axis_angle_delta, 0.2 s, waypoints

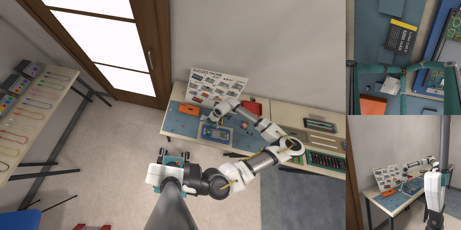R 469 -259 -17, 0 0 -100, -93 37 0, 15, tips 0 -14 167, 12 7 167, -12 7 167. Base. Camera 124 0 947, 36 6 -93, 15 -99 -1

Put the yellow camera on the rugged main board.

position: 0.0 0.0 0.0; gripper: 0.9; thumb: 0.0 0.4 0.0; index: -0.4 -0.2 0.0; middle: 0.5 -0.2 0.0
base: 0.0 0.0 0.0
